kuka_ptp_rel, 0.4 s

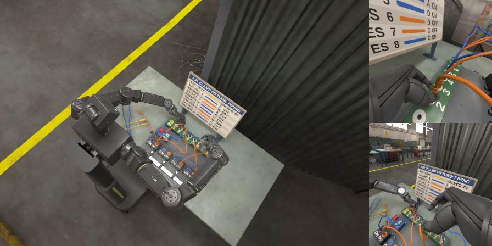R joints 41 113 -33 98 151 -71 -13, 372 -421 435, -15 55 -82, 97 26 0, 14, tips 12 21 104, 13 58 105, 5 36 62, -8 34 56, -18 32 50. L joints 65 -5 -96 43 133 -35 -6, 506 -206 79, -55 -54 -63, -76 64 12, 3, tips 15 -28 105, 13 -49 105, 6 -38 53, -8 -36 47, -18 -35 42. Torso joints 847. Base. Camera -120 -539 1652, 38 19 -90, 62 -78 10

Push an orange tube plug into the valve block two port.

R: PTP_REL {A1 0.10, A2 0.08, A3 -0.11, A4 0.08, A5 0.06, A6 0.02, A7 -0.04}
R: GRIP(14.4)
L: PTP_REL {A1 0.61, A2 0.38, A3 -0.16, A4 1.05, A5 -0.34, A6 0.24, A7 1.06}
L: GRIP(0.0)
